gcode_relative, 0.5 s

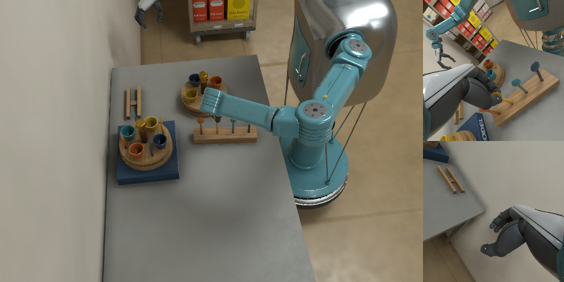R 673 -255 138, -1 0 -100, 95 32 -1, 44, tips 15 17 125, 21 76 126, 5 76 125. L 473 242 118, 0 0 -100, 9 100 0, 1, tips 15 -36 124, 21 -53 125, 4 -52 125. Base. Camera 576 1094 1170, -5 -58 -81, -99 12 -2

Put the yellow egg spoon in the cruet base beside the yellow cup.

T1 G91 G1 X0.0 Y0.0 Z0.0 A0.0 B0.0 C0.0 S44.6
T2 G91 G1 X11.0 Y-24.0 Z38.4 A0.3 B-0.1 C7.9 S0.0
